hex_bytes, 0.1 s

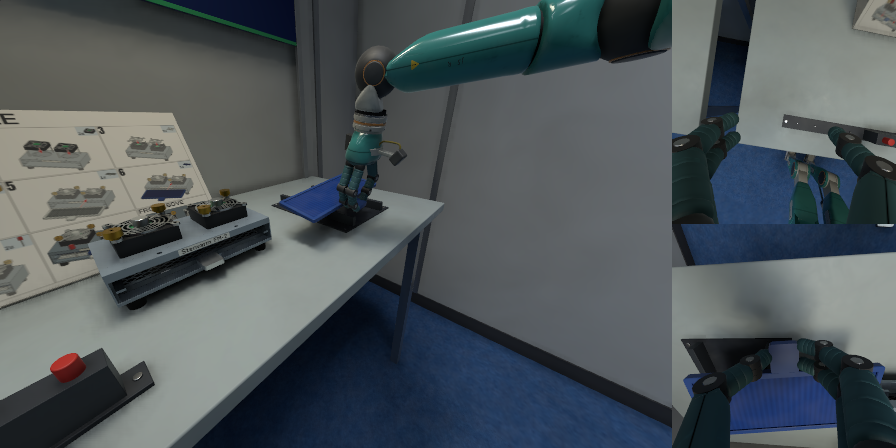R 49 163 473, -8 98 16, -63 8 -77, 26, tips 0 -21 145, 12 21 146, -12 21 146. L -427 55 -108, -23 96 16, 54 -1 84, 98, tips 0 58 146, 12 -57 147, -12 -57 146. Base. Head -40 25. Camera 251, 0 42 91, 100 0 0

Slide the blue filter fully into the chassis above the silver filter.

8169127C08337937FDEA180080080080080080080080080080080080080080080036C800800800800800800800800800800800800800800
